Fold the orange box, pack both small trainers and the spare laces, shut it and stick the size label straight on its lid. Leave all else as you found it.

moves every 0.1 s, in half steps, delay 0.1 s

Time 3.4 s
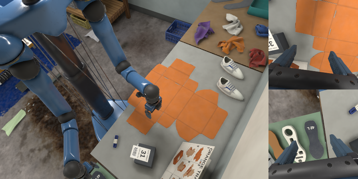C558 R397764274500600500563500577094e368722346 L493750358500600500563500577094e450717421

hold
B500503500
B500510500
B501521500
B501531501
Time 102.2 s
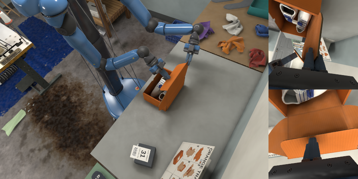C558 R517738410562564455559500580000e407731441 L551744433466557426591500458006e498717508

R456458531
R467466524
R486484510
R497496501
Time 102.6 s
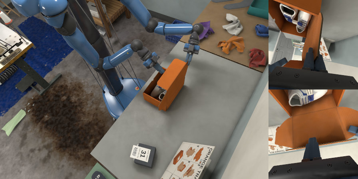C558 R511732415562564455559500580000e404731442 L551744433466557426591500458006e498717508

hold
hold
hold
hold
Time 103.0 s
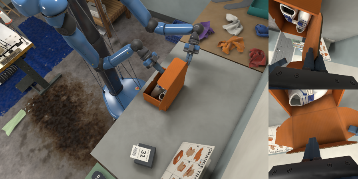C558 R511732414562564455559500580000e404731442 L551744433466557426591500458006e498717508

R479498483499486502540 L498500499500500500539
R457496467499470504540
R447496459499464502540
R450496457501464503540
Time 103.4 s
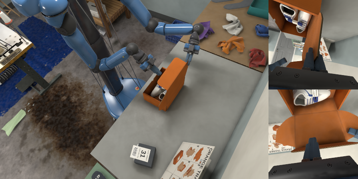C558 R505731410566565464547501588000e399732441 L551744433465557426591500458012e499717508

R454496457500466504540
R459496457499466504530 L501500503
R465498452499464504500 L508504507503500497500
R468498449499464504500 L514508514508500495500
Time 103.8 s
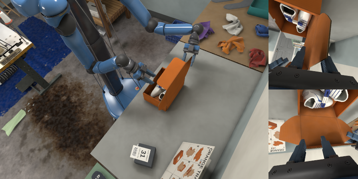C558 R495731400572567483522502598046e391733440 L551744433466558426591500458045e498717508

R471498446499466504500 L517508517510498495500
R476500446500466504500 L516508515510498495500
R481500444500464504500 L514510514511500493500
R485502443498464506500 L515510516513500494500
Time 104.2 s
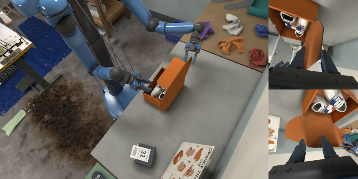C558 R489730388572569502494502600046e396732435 L555746437469565430591499459045e500717508

R493506444498466506500 L515510516512500496500
R500508444500466504500 L515508516510500495500
R507512447500466504500 L515508516510500495500
R515514448499466504500 L513508516510500495500
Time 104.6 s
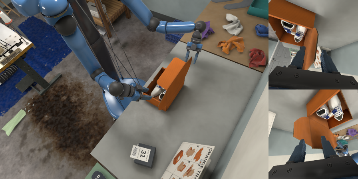C558 R488732374566572524464502593046e406727417 L559748441472572437591500459045e502715508

R524516449499466504500 L507506509
R529520451499466504500
R531522452499466504500
R532524456499468504500 L500498500
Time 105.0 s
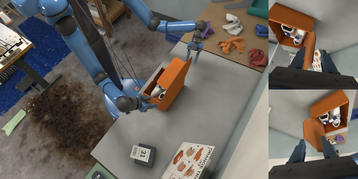C558 R494737363555573540441501580046e417718402 L560749442473574439591500459045e502715508

R532532484499480504500
R532542516
R531548531
R527546530
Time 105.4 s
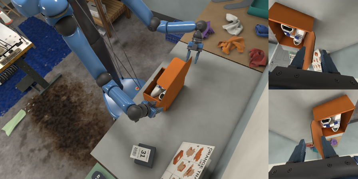C558 R500744363550574545433500574046e422713398 L560749442472574439591500459045e502715508

R518526520
R507508505
hold
hold
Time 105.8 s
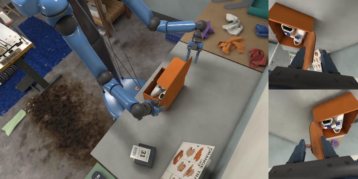C558 R504749366550574544434501575046e423714401 L560749442472574439591500459045e502715508

hold
hold
R499498502500500500460 L499500502500500500460
R499498502500500500460 L499500502501500498460
R499500502500500500460 L500500500501500498460
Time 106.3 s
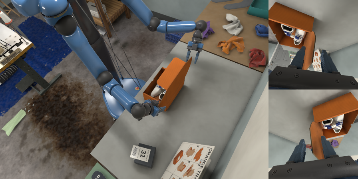C558 R504749366551574544434501575046e422715401 L560749442473574439591499459043e502715508

R498500499 L500498500500500500464
R498500499500500500466
L500500500
hold
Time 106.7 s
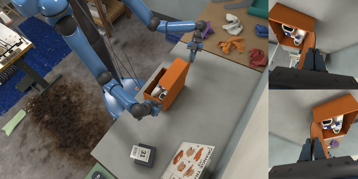C558 R503749366550574544434501575008e422715401 L560749442473574439591499458007e502715508

hold
R499500502499508497500 L497500503498492499500
R490500509498518495500 L485500511497480497500
R484500515496528494500 L477500517495470496500
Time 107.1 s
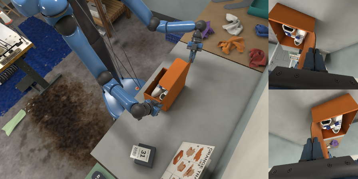C558 R503749367552574542436501577006e420717403 L559749443475574438592498462007e498718510

R480500518497534497500 L475500516496464499500
R481500521500536500500 L475500514499462502500
R484500520500536500500 L477502510499462502500
R487502518501538498500 L478502507499464502500
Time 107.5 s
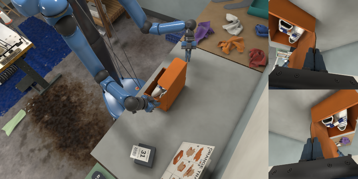C558 R499749371562573528457503590006e411725415 L554749445494573432599496487007e484726515

R487502518501538498500 L476500506499464502500
R490500522500536500500 L474502505499462502500
R491500524500536500500 L475500503499462502500
R493500525500536500500 L475500499499464502500
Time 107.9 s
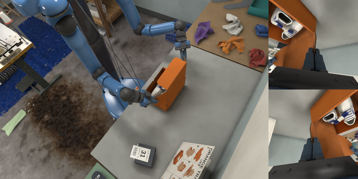C558 R497750376568573510483502599006e403730426 L548749446512572432599497515007e470731519

R495500524500536500500 L475500497499464502500
R497500525501536498500 L476500495499464502500
R499500525501536498500 L475502493499464502500
R503500527500536500500 L476500491499464502500
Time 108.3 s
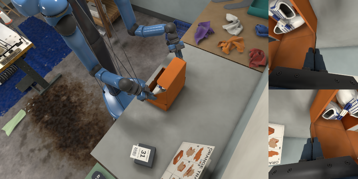C558 R496750380569572494508501600006e398732433 L544749446528572437592498538007e462732522

R505500526500536500500 L476500489499466502500
R506500524500534500500 L478502485497466501500
R508502524501534498500 L479502483498466499500
R508504524500536496500 L478504485496468499500
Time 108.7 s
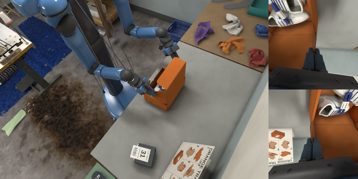C558 R497750386565572476534501594006e393733439 L539750443544572446578499562007e456733525

R505506526497534492500 L476506484495468496500
R501510526492530486500 L474510490491472490500
R493516525488522481500 L471518498486480482500
R485522522486514475500 L471524504481486476500
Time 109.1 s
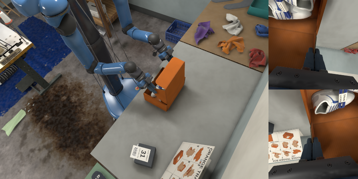C558 R498752392561565455559500580006e386733443 L533751441562565456558500581007e450733531

R481526521483508472500 L473528509481492476500
R480528518481504471500 L474530512482498474500
R479530516481502471500 L478532513482500474500
R481532512480498473500 L482534513484502475500
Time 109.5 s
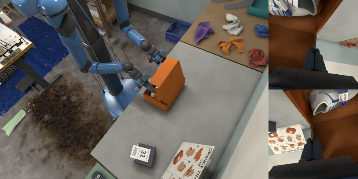C558 R494756396569546444564499577006e376732445 L529756443575546452553502585007e445732540

R483532506481494478500 L488534515487506474500
R484530503481492482500 L491534514490508477500
R487528501482492485500 L491530512493508480500
R489526500484494485500 L494530511494506483500
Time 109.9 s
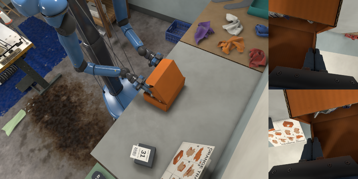C558 R490763397577523441561499579006e368731446 L526762446580523444557501582007e442730547

R489524502488494487500 L494528511494506483500
R493516502492496493500 L496520505497504490500
hold
R500500500
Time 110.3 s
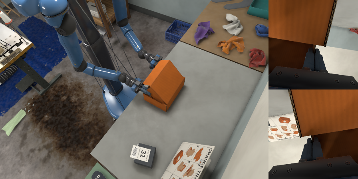C558 R488768398581510443557502582006e368731446 L524767447579509440560499580006e442730547

hold
L502504501502500501522
hold
hold
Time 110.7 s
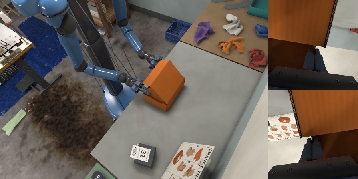C558 R488768398581510443558502582006e368731446 L524767447579509440560499580006e442730547

hold
hold
L502500501
L499498502502500501500
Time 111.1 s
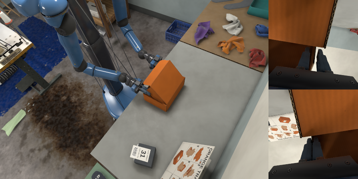C558 R488768398581510443558502582006e368731446 L524767447579510440561499580029e442730547

L484496515505498508500
L466494528511496517500
L460492532513498522500
L470490534514500525500
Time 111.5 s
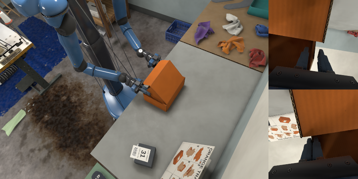C558 R488768398581510443558502582006e368731446 L520767450579518442559499580028e440729552

L483490534514502525500
L497490531513504522500
L510488523512506519500
L518488520508508518500
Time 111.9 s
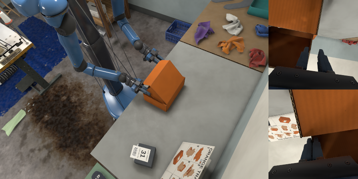C558 R488767398581510442558502582006e368731446 L516764458574538444560501580028e435726559

L523488519508508518500
L527482514509508521500
L531478508510510525500
L539474498511510528500
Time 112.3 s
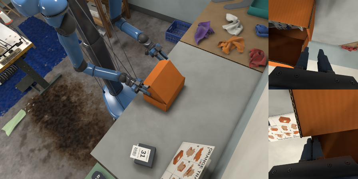C558 R488768398581510443558502582006e368731446 L522760462562554443565506576028e429727550

L545470489512510530500
L546468485513512533500
L545468483513510533500
L544470474511508534500
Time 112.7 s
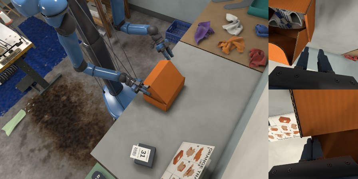C558 R488767398581510443558502582006e368731446 L531754460543571444569515571028e445732533

L542470462511508534500
L539472453511508534500
L536472443509508533500
L525476435509506533500
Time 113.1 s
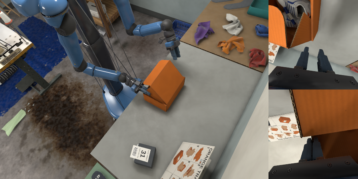C558 R488767398581510443558502582006e368731446 L541747450519583448567527569028e470730517

L511484425508506531500
L489498417506504524500
L465512412504502517500
L452520411503502514500
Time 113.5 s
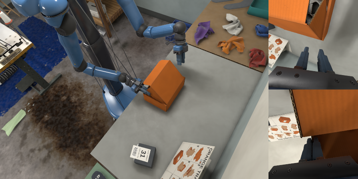C558 R488767398581510443558502582006e368731446 L542745436501588452564537568028e482725507

L450522413504502512500
L445534436503500510500
L440548471502500507500
L458538493
